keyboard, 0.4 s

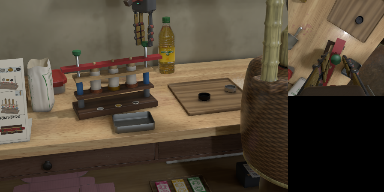R -7 471 1699, 1 100 -1, 71 -1 -71, 42. Camera 742, -1 39 92, 100 3 0

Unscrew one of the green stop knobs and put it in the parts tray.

> w1 e50
